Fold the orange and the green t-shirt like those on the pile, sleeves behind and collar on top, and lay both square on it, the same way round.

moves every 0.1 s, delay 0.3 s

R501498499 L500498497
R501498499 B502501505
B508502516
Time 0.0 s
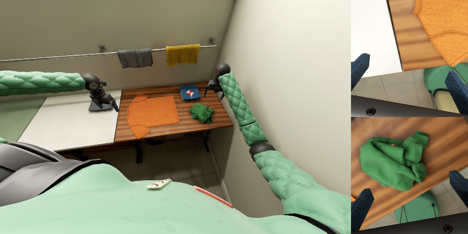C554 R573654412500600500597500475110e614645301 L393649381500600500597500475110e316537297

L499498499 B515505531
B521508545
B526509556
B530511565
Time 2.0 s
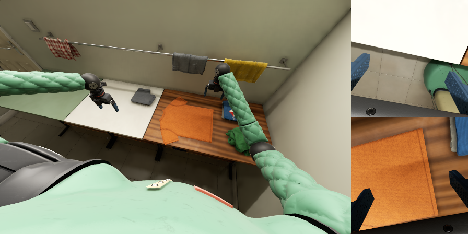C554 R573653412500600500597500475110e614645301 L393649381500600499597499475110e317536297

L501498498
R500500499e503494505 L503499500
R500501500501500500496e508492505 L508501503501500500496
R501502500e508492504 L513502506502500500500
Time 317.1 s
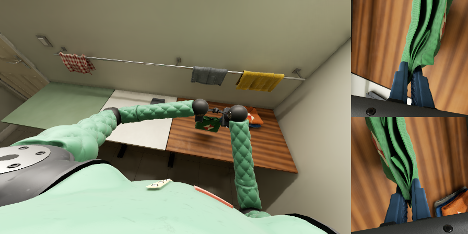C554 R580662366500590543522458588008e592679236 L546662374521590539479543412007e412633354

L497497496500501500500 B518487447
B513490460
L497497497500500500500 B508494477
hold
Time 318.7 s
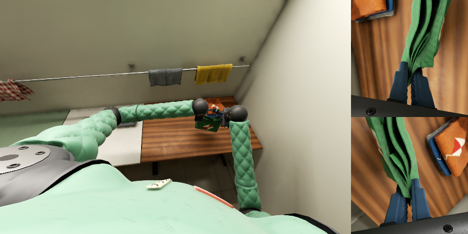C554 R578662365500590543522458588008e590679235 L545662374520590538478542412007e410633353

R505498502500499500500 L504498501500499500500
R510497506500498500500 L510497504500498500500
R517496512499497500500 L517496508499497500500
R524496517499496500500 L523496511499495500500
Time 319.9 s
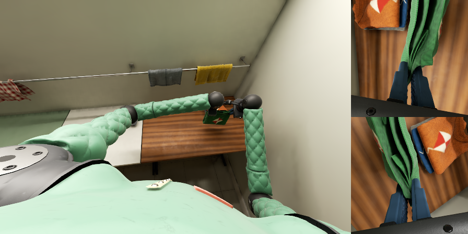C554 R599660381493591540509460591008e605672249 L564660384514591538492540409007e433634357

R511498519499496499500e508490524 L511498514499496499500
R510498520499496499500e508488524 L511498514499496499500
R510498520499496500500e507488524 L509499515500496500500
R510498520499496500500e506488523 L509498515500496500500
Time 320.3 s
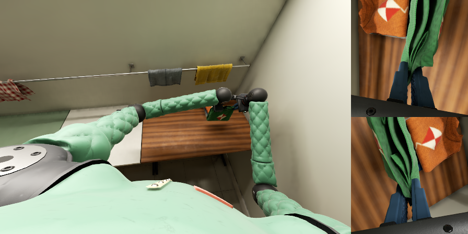C554 R607659390490592539502461592008e610668258 L572659391510592538499538408007e443632358

R508499518500496500500e505489522 L508498515499496500500
R506498517500497500500e504490521 L506498514499497500500
R504499515499498500500e502491520 L504499511499498499500
R502498513499498499500 L502499510499498499500
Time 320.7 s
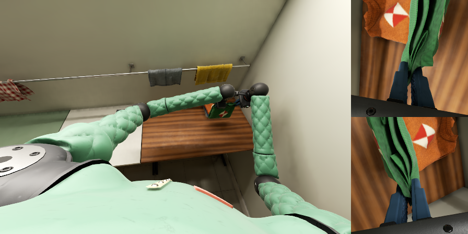C554 R612660399488592536496463593008e614664266 L578659398509592538504537407007e450631359

R500500510 L500500510
R499500509 L499501508
R499502508499500500500 L499502508
R499503508 L499503508499499500500
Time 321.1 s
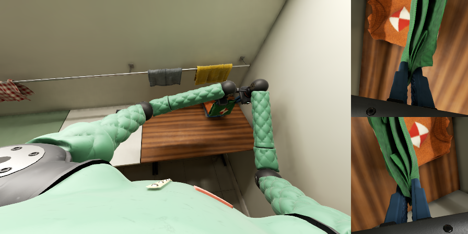C554 R614660406486593534492464593008e615660272 L580660403507593536508536407007e453630359

R499504508 L499504507
R498503506500499500500 L499504505
R498502504 L499502503
R498501502 L499501502
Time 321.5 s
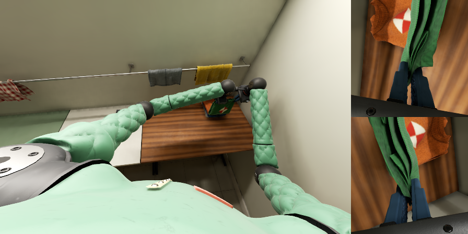C554 R615661410486593533492465593008e615659275 L580661407507593535509535407007e455629360

hold
R499499499
hold
hold
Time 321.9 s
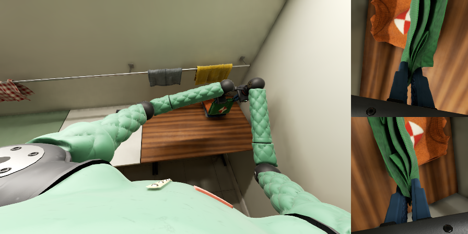C554 R615663413486593533491465593008e614658276 L580663409507593535509535407007e455629359

hold
hold
R498497499 L498498499
L498497499
R498497499
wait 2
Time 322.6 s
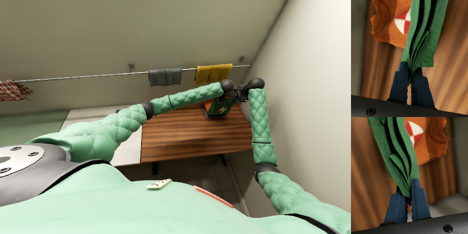C554 R615663413486593533491465593008e614658277 L580663409507593535509535407007e455629359

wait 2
R498499502 L498499502
R497499507 L497499507
R497500512 L496500513
R497501516 L496501517
R496501519e492491524 L496502518
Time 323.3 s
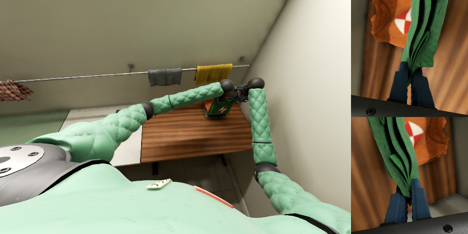C554 R614663413486593533491465593008e614658277 L580663410507593535509535407007e455629360

R497501519500500499500e491491524 L497502518
R497503519 L497503518
R496504518 L497504518
R496506518501500500500 L496506519501500500500
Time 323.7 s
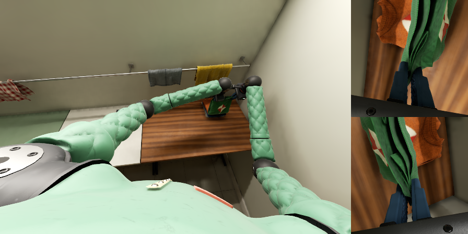C554 R613664420486593533491466593008e613656283 L579664417507593535509535407007e455627361

R497507519502500500500 L496508519502500500500
R497510519502500500500 L497510519
R497510518503500500500 L497510518502500500500
R497509518503500500500 L497510517503500500500
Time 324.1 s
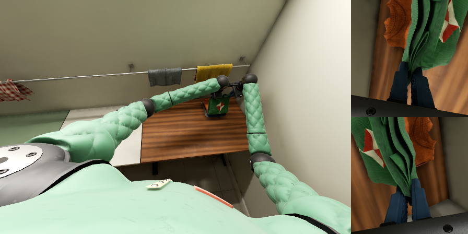C554 R613667429486593533491465593008e610653289 L578667425507593536509535407007e456626361

R497510516503500500500 L497511516504500500500
R497512515504500500500 L496512516504500500500
R497513514504500500500 L497512514504500500500
R497512514504500500500 L497512513503500500500
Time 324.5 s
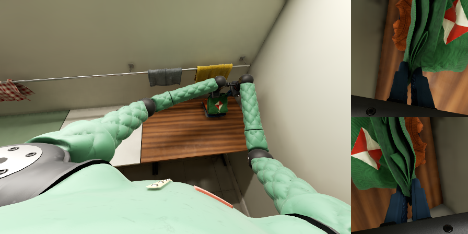C554 R612672437486592537491462592008e608651293 L578672434506592538509538408007e457625361

R497512512 L497512512502500500500
R497513511501500500500 L497513511e513496500
R497513511 L497514511
R498514509 L498514510501500499500
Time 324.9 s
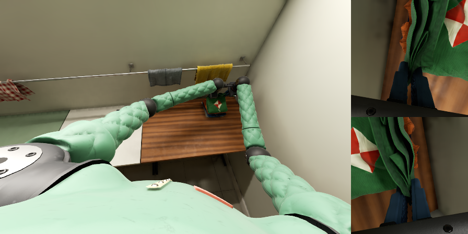C554 R611679444485590541491457590008e606650296 L577678440506590543508543410007e459625361

R498514508 L498514508
R498510506 L498510505
R498506504 L499506504
hold
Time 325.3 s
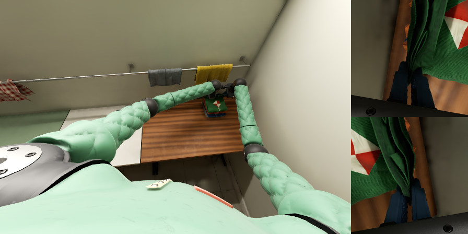C554 R611686449485590542491457590008e604649299 L576686446506589544508544410007e461625361

L498499499
R499498499 L498498499
hold
hold
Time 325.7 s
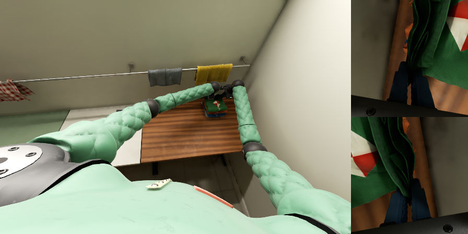C554 R610689451485590542491457590008e603648301 L576689448507589544509544411007e463626360

hold
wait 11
R499491495e496497506 L499491494
R500483489 L500484489
R500476483 L500477484
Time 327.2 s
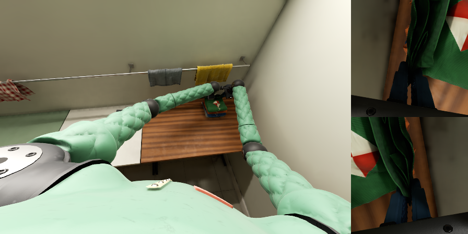C554 R610690451485590542491457590008e603648301 L576689448507589544509544411007e463626360

R502472480 L501472479
R501473478499500500500 L502472477498500500500
R502473476497500500500 L502473476496500500500
R502475475495500500500 L501475476495499500500
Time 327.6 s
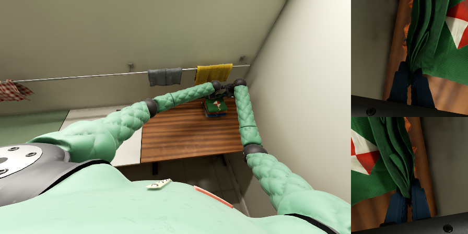C554 R611683447486590542491456590008e604650297 L576684444507589545509544411007e460626360

R502477475495500499500 L501478476495499499500e503496502
R501481477496499499500 L502481477496500499500
R500483479497499500500e503500499 L501483478497500500500
R501485479497500500500e502501499 L501485478498500500500
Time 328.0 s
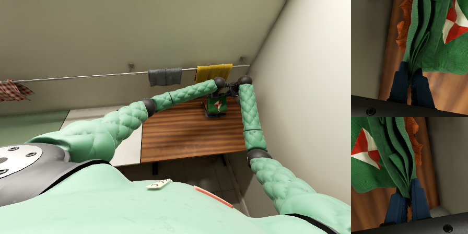C554 R612673437486591539492460591008e608652293 L578673434506591541509540409007e457625362

R501487479 L501487479498500500500
R501489481 L501489481
R501491481499500500500 L501491481499500500500
R501493481 L501494481
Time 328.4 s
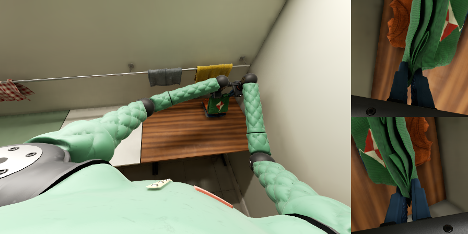C554 R613666428486593534491464593008e610653288 L578666425507593537509536407007e455625362

R500495481 L500495481
R500496483 L500496482
R501496483 L500496483
R501497485 L500497485
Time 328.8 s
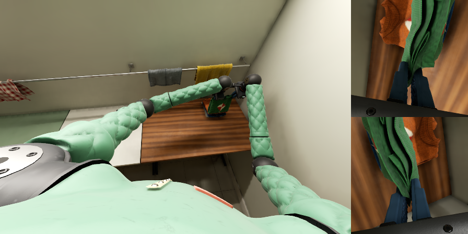C554 R614662420486593533491465593008e613656283 L579662417507593535509535407007e455627361

R500498488 L500498488
R499500491e497501500 L500500491
R499503493 L500502494
R499505495 L499505495
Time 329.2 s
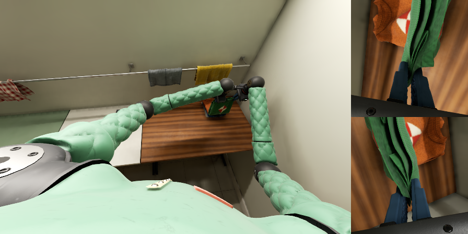C554 R614661413486593533491465593008e615658277 L580661410507593535509535407007e454629360

R499506496 L499507495
R499505496 L499506496
R499503497 L499503497
R499500498 L499500498
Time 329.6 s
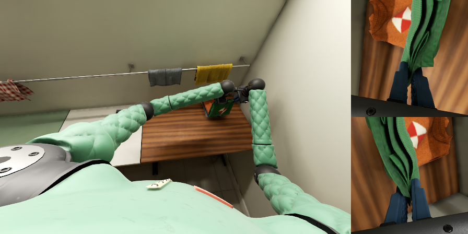C554 R614663410486593533491465593008e614659275 L580663407507593535509535407007e454630359

L499499499
hold
hold
hold
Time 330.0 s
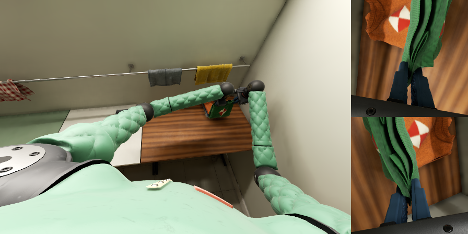C554 R614665410486593533491465593008e614660273 L580665406507593535509535407007e454631358

hold
hold
hold
hold
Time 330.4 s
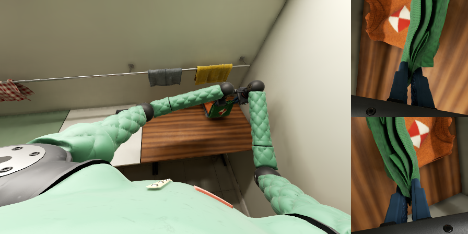C554 R614666410486593533491465593008e614660273 L580666406507593535509535407007e454631358

hold
hold
hold
hold
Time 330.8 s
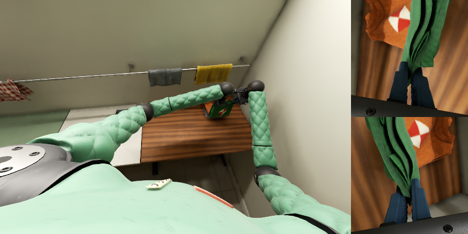C554 R614665410486593533491465593008e614660273 L580666406507593535509535407007e454631358

hold
hold
R498499503 L498499503
R498499507 L498499507
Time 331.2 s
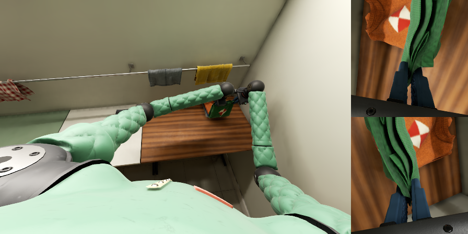C554 R614665410486593533491465593008e614660273 L580666406507593535509535407007e454631358

R497500513 L497500513
R496500517 L496501517
R496500519 L496501519
R497501519 L496501519
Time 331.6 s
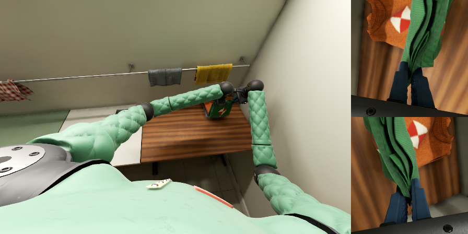C554 R614666412486593533491466593008e614659275 L580666409507593535509535407007e454631358

R497502519 L496502519
R497504518e491491522 L497504518
R496506518 L497506518
R496507519 L497507519501500500500
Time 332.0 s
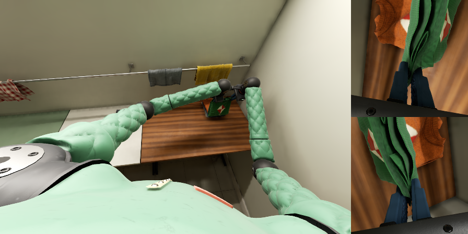C554 R613667420486593533491466593008e613657281 L579667417507593535509534407007e455629359

R497508518501500500500 L497508518
R497508518502500500500 L497509517501500500500
R497510516 L497510517502500499500
R497510515502500500500 L497510515502500500500e509495503
